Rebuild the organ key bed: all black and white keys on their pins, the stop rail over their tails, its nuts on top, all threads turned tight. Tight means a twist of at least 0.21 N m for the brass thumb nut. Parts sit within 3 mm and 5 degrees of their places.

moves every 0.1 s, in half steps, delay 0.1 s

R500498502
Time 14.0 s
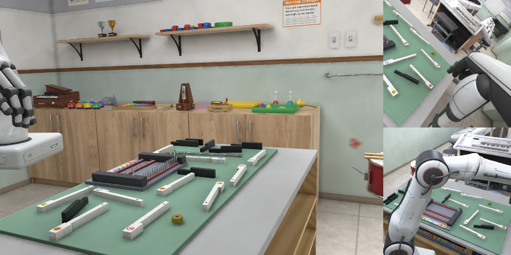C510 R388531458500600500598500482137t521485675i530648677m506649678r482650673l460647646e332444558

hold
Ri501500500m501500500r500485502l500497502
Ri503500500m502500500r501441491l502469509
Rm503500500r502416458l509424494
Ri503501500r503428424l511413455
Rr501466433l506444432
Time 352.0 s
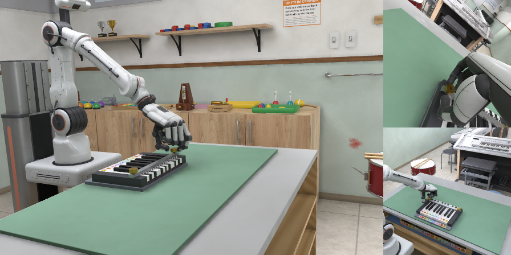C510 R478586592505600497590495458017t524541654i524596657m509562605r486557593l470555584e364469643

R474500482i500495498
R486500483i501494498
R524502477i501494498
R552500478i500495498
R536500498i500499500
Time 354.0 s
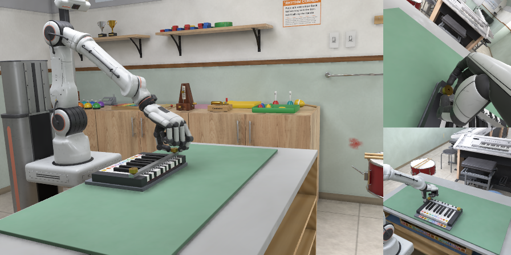C510 R479586590505600497590495457016t524541654i525593656m509562605r486557593l470555584e366469641

R511500528
R496500530
R478498522502500499500
R480498502
R495498482
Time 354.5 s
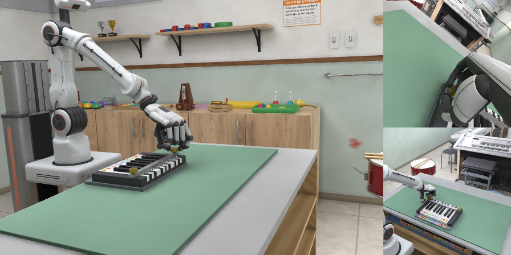C510 R478587596505600497590495457016t524541654i525593656m509562605r486557593l470555584e363469643

R501500472i499500500
R492500470
R483500473
R478500478i500497499
R476500481i500496498
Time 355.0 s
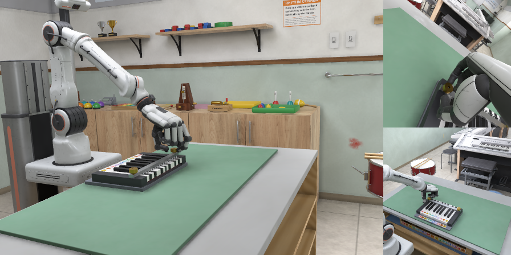C510 R477586590505600498590495458018t524540655i524596658m509562605r486557593l470555584e364469642

R481500483i500495498
R513500479i501495498
R547500478i500496499
R540500494i500499500
R511498517i500501501
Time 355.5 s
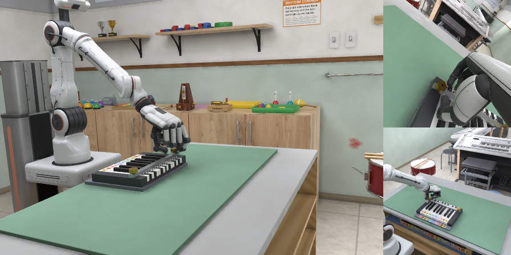C510 R479587585505600498590495457015t524540655i525592656m509562605r486557593l470555584e368469640

R499496528
R504498528
R513498523t503502500
R518498520
R522498520t503503499
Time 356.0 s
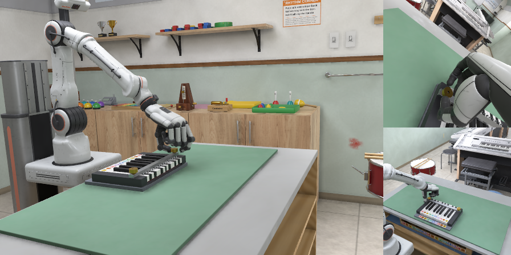C510 R481587590505600498590495457018t523538655i525592657m509562605r486557593l470555584e368469640

R517498518t502504499
R483498519
R450500521t499500500
R457498505
R487498484
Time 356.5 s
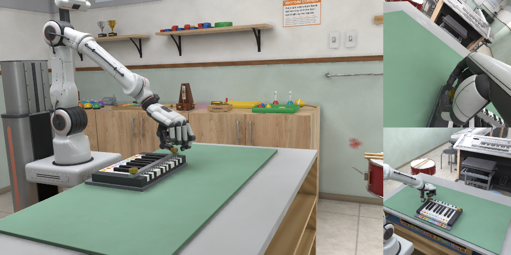C510 R480587595505600498590495457015t526541655i525593657m509562605r486557593l470555584e364469642

R500500470
R493500467
R484500475
R479500479i499497499
R476500481i500496498
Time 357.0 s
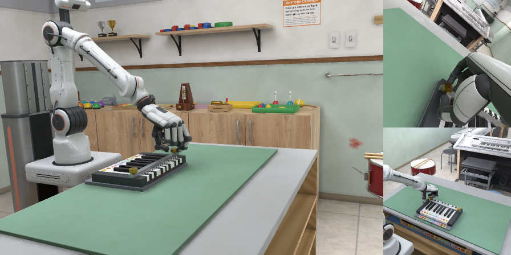C510 R477586590505600498590495457017t525541655i524596658m509562605r486557593l470555584e364469642

R480500481i500495498
R513500479i500495498
R547500478
R540500494i499500500
R511498517i500501500
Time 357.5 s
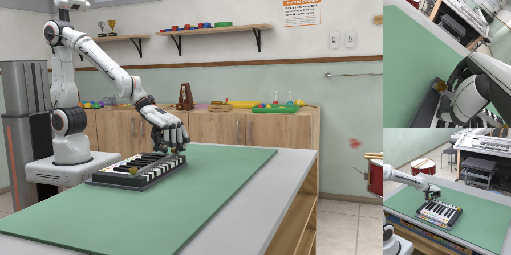C510 R479587585505600498590495457015t525540655i524592656m509562605r486557593l470555584e368469640

R499496528
R504498528
R513500523
R519498522
R524498519t503503499
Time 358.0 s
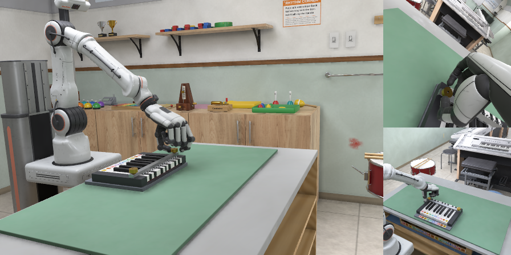C510 R481587590505600498590495457018t523538655i525593656m509562605r486557593l470555584e368469640

R520498516t502504499
R496500509
R471498502t499500500
R468498488
R477498476
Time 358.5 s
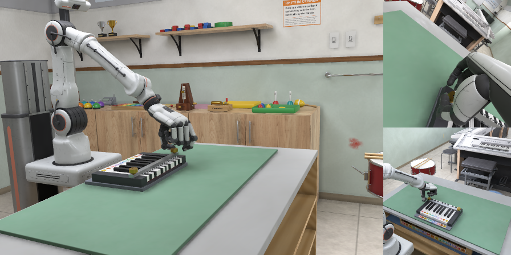C510 R482587593505600498590495457015t526542654i525593656m509562605r486557593l470555584e367469641

R489500481
hold
R499500498
hold
hold
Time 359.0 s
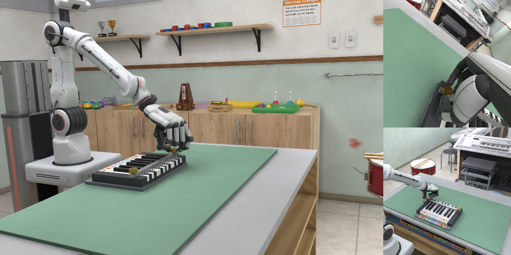C510 R479587590505600498590495457016t525541654i525593656m509562605r486557593l470555584e366469641

R506500515
R510500531
R492500532498500501500
R474498524
R480498502
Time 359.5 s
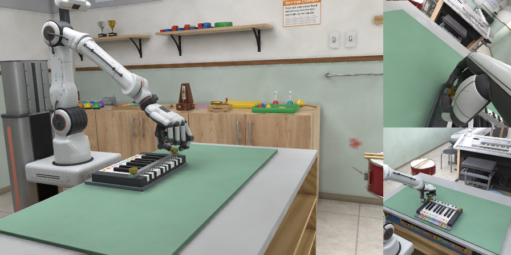C510 R479587595504600497590495457016t525541654i525593656m509562605r486557593l470555584e365469642

R496500481
R500500470i499500500
R491500468
R483500473i499498500
R477500476i500496500
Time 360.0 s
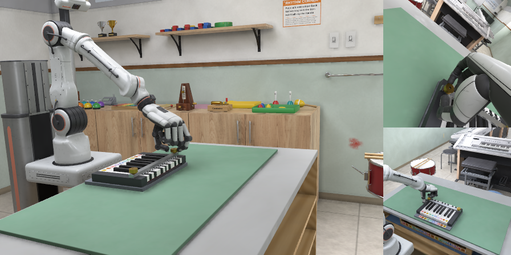C510 R477587591504600497590495458017t525541654i524596657m509562605r486557593l470555584e364469642

R473500481i500495499
R479500482i501494499
R515500478i501494498
R551500476
R543500495i500500499
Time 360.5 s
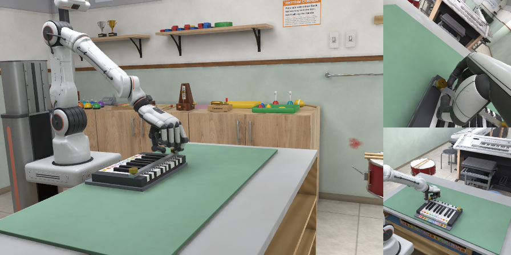C510 R477587585505600498590495457015t525540654i525591656m509562605r486557593l470555584e365469642

R513500516i500502500
R501496527
R504496528
R511498524
R518500520t503503499
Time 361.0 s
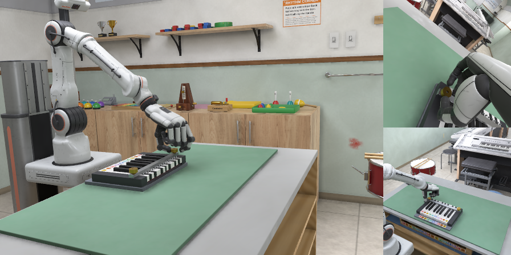C510 R481587590504600497590495457018t523538655i525593656m509562605r486557593l470555584e368469641

R523500517
R519498517t502504499
R482498521
R446498523t499501500
R456498506t499499500
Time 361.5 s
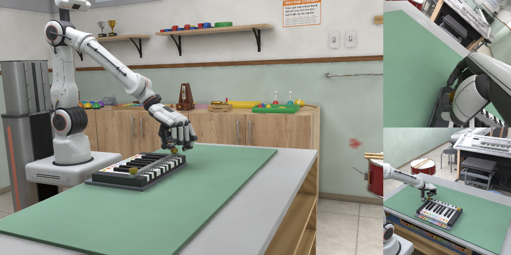C510 R481587595504600497590495457015t526542654i525593656m509562605r486557593l470555584e367469641

R486500483
R498502471
R491500468
R483500473i499498500
R478500478i499496499
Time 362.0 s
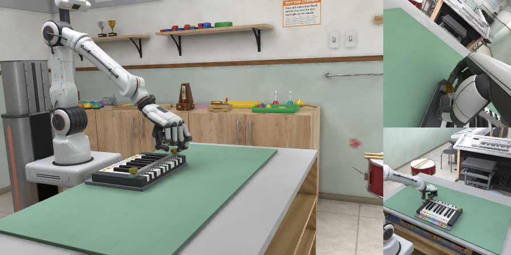C510 R477587591504600497590495458017t525541654i524596657m509562605r486557593l470555584e364469642

R474500482
R479500482i500494499
R515500478i500494498
R549500477
R542500493i500500499
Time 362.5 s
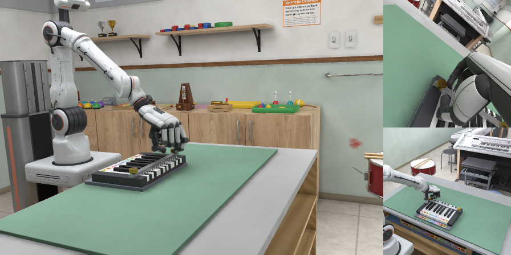C510 R477587585505600498590495457015t525540654i524591656m509562605r486557593l470555584e365469642

R512500514i500501500
R501496527i500502501
R505498529t502501500
R512498525t502502500
R518498520t502503500
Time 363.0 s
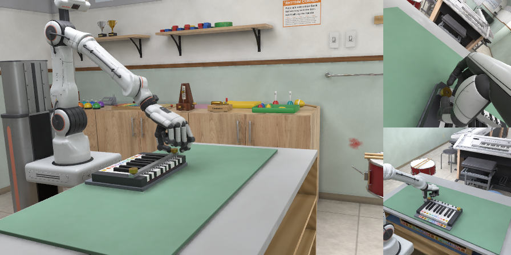C510 R481587590504600497590495457018t523538655i525593657m509562605r486557593l470555584e368469640

R523498517t502504500
R519500514t502505499
R496500509
R471498505t500501500
R466498489t499499500
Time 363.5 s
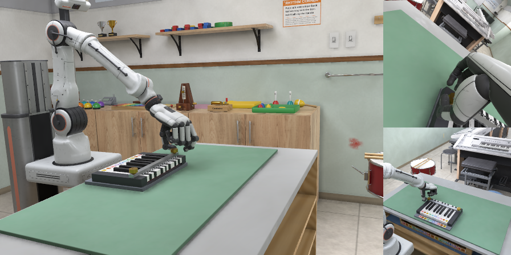C510 R483587593504600497590495457014t525542655i525593657m509562605r486557593l470555584e369469640

R477500476t499498500
R489500481
hold
R499498498
R499498498
hold
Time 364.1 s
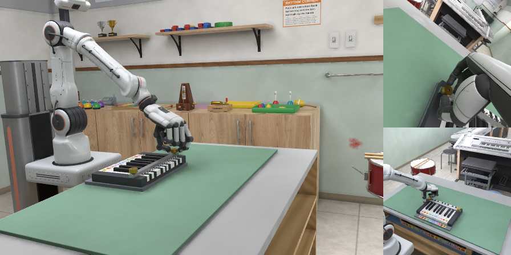C510 R479587590505600497590495457016t524540655i525593657m509562605r486557593l470555584e366469641

R499500503
R506500515
R508500527
R493500529
R476500523502500499500
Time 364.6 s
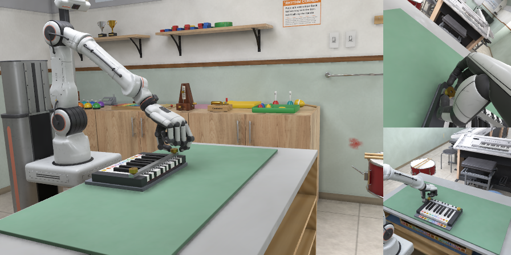C510 R480587593504600497590495457016t524540655i525593657m509562605r486557593l470555584e366469641

R480500502
R495498482
R500500470
R492500470i499498499
R484500475
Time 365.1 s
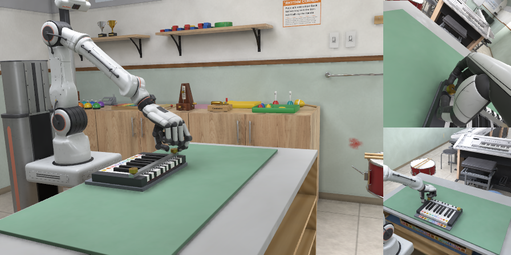C510 R478587593505600498590495458017t524540655i525595657m509562605r486557593l470555584e364469643

R478500478
R473500481i501494498
R479500482
R515500478i501494498
R551500476i500496498
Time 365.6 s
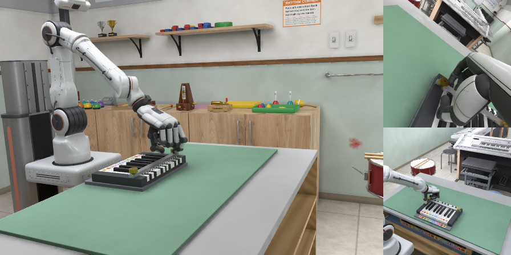C510 R473587587505600498590495457017t524540655i524594657m509562605r486557593l470555584e363469643

R542500493i499500500
R513498516i500502501
R501496527
R504496528
R511498524t502503499
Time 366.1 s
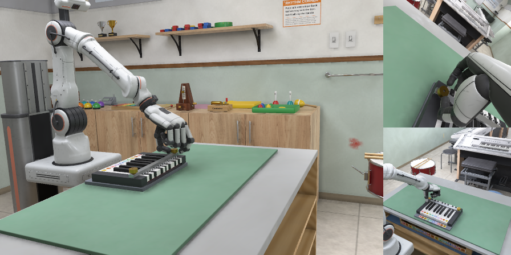C510 R480587587505600498590495457018t523538655i525592656m509562605r486557593l470555584e369469640

R519498522
R524500519t503504499
R518498515t502505499
R481498520
R446498523t500501500
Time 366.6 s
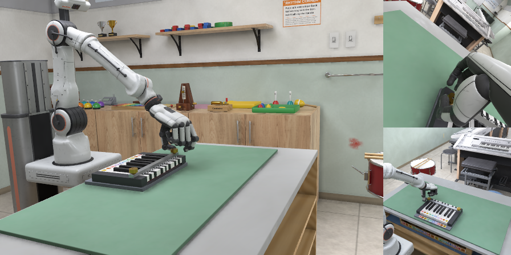C510 R485587593505600498590495457015t525541654i525593656m509562605r486557593l470555584e370469640

R454498507t499499500
R484500484t499498500
R498502471
R490500466
R483500473i499497499
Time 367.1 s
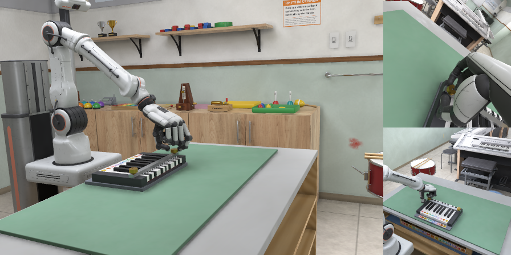C510 R478587593505600498590494458017t525541654i525595657m509562605r486557593l470555584e364469643

R478500478
R473500481i500495498
R479500482i500494498
R515500478i500494498
R551502476
